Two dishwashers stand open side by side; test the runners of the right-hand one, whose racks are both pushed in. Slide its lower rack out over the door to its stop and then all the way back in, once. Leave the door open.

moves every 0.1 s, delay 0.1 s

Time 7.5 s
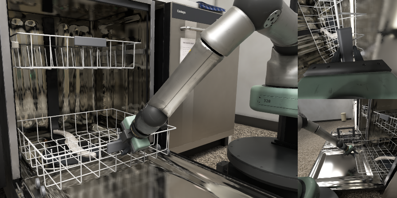C509 R480573439452565558541576450036e564466378

R533500458
R533500458
R533500458
R534500457
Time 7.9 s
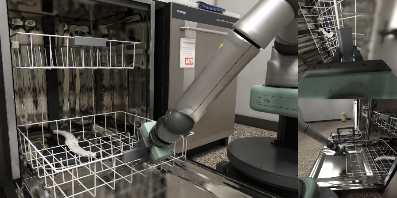C509 R495573421452565558541576450036e577462370

R533500457
R533500458
R533500458
R533500457
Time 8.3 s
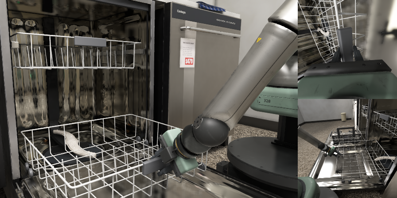C509 R509573405452565559541576450036e587459366

R533500458
R529500462
R526500467
R521500472
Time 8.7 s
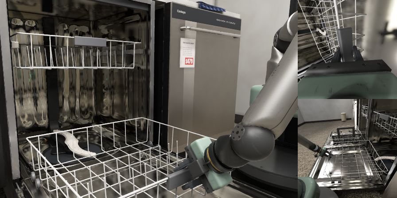C509 R525573386452565559541576450036e599457362

R517500477e509499498
R512500483
R508500488
R506500491
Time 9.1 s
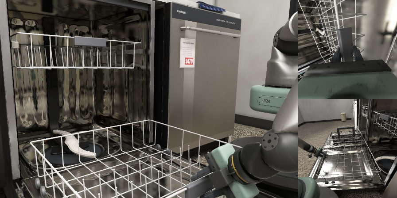C509 R532573377452565559541576450036e602457362

R504500493
R503500495
R502500496
hold
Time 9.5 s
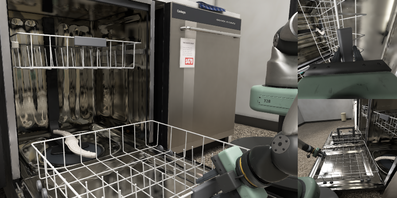C509 R533573375452565559541576450036e602457362

R501500496
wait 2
R497500502
R491500509
R482500520
R474500530
R468501537
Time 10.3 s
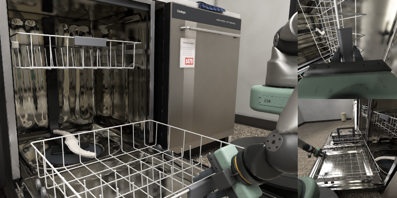C509 R531573378452565559541576450036e601457362

R464501542
R463501544
R463501544
R463501544
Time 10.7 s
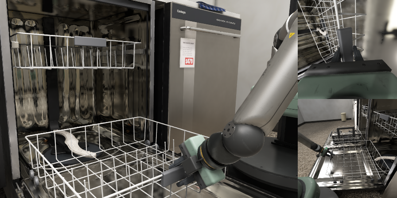C509 R517573395452565559541576450036e592458364

R463501544
R463501544
R463501544
R463501544
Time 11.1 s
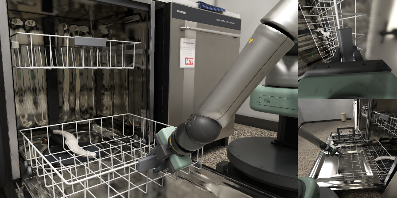C509 R502573414452565558541576450036e581461368

R463501544
R463501544
R463501544
R463501544
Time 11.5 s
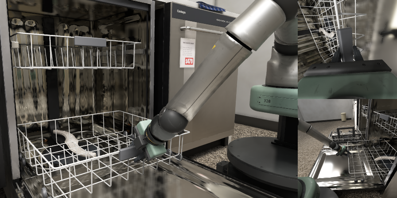C509 R485573434452565558542576449036e565466378

R463501543
R464501543
R464501543
R463501543
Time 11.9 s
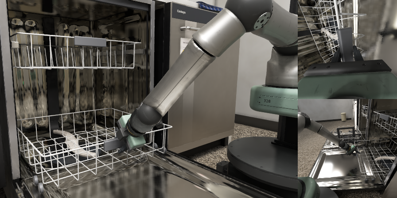C509 R470573453452565559541576450036e551470391

R463501544
R463501543e471508544
R465501542e474508545
R467501539
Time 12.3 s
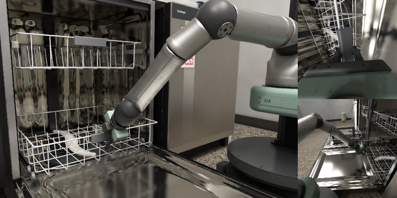C509 R454573471452565559541576450036e538471410

R471501534
R476501527
R481501522
R485501516
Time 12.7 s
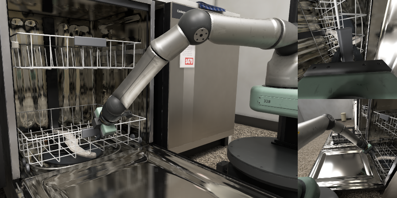C509 R444573484453565560541576450036e533473423

R488501512
R491501509
R493501506
R495501504
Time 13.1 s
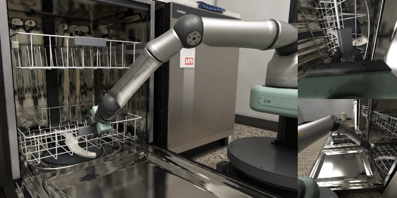C509 R439573490453565559541576450036e531475431

R496501503
R496501503
hold
R497501502
